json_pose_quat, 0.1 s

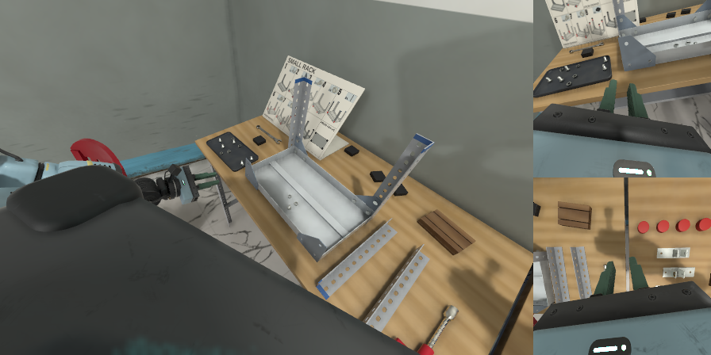R 407 -420 237, 32 -10 -94, -27 -96 1, 26. L 442 413 56, 85 -43 -31, -53 -75 -39, 20. Base. Head 28 49. Camera 133 37 575, 58 31 -75, 47 -88 0
{"right": {"position": [0.407, -0.420, 0.237], "rotation": [0.027, 0.977, -0.131, 0.168], "gripper": 0.026}, "left": {"position": [0.442, 0.413, 0.056], "rotation": [0.015, 0.731, -0.350, 0.586], "gripper": 0.020}, "base": [0.000, 0.000, 0.000], "head": [0.494, 0.850]}

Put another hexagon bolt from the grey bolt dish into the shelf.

{"right": {"position": [0.408, -0.420, 0.237]}, "left": {"position": [0.465, 0.419, 0.053], "rotation": [0.053, 0.754, -0.354, 0.551]}}
